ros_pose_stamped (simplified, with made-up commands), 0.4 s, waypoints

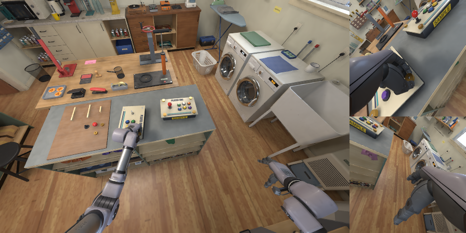R 399 -420 194, 0 0 -100, 100 0 0, 96, tips 15 -12 123, 26 105 124, 5 106 125, -16 106 122, -40 102 103. L 523 339 73, -1 1 -100, -100 -3 1, 17, tips 16 -30 124, 22 -64 125, 5 -62 125, -12 -41 58, -27 -38 53. Base. Head 11 57. Camera 228 14 855, 53 11 -84, 20 -98 0
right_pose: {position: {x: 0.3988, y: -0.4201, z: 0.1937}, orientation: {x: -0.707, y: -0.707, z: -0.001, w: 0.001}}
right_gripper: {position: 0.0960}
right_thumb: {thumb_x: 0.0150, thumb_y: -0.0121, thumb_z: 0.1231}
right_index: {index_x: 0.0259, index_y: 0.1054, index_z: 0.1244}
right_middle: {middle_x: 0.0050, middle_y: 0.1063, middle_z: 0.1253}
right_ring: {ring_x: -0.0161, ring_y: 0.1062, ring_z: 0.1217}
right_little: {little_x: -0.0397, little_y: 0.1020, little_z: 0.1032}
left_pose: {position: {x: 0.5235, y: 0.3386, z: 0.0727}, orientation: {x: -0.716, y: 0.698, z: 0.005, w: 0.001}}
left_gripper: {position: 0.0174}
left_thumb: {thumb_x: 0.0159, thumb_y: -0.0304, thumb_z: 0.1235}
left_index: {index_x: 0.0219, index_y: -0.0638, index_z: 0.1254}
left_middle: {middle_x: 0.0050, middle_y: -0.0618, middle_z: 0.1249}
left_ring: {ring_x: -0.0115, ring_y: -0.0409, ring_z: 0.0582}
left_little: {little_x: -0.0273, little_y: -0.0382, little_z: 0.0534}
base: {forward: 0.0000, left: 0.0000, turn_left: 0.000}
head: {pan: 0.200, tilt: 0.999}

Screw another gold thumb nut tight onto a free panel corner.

right_pose: {position: {x: 0.3984, y: -0.4205, z: 0.1937}, orientation: {x: -0.707, y: -0.707, z: 0.000, w: 0.000}}
left_pose: {position: {x: 0.5241, y: 0.3384, z: 0.0737}, orientation: {x: -0.356, y: 0.934, z: 0.003, w: -0.001}}
left_gripper: {position: 0.0029}
left_thumb: {thumb_x: 0.0177, thumb_y: -0.0546, thumb_z: 0.1141}
left_index: {index_x: 0.0210, index_y: -0.0486, index_z: 0.1204}
left_middle: {middle_x: 0.0050, middle_y: -0.0484, middle_z: 0.1190}
left_ring: {ring_x: -0.0115, ring_y: -0.0417, ring_z: 0.0566}
left_little: {little_x: -0.0272, little_y: -0.0391, little_z: 0.0519}
head: {pan: 0.197, tilt: 1.000}
